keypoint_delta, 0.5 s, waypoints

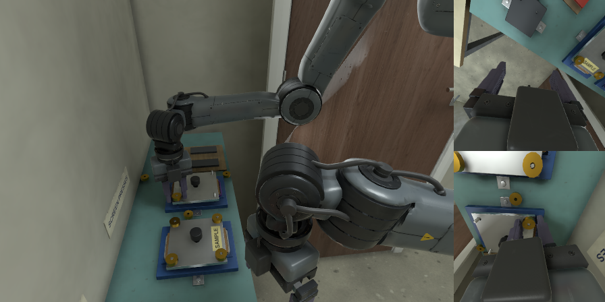R -143 466 526, 0 100 0, -94 0 -35, 33. L 69 387 224, 0 100 0, -47 0 88, 94. Base. Camera 517, 0 53 85, 100 1 0

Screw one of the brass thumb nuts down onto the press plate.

R502501499457500534542500467 L501500500499500499499500499 B500500500
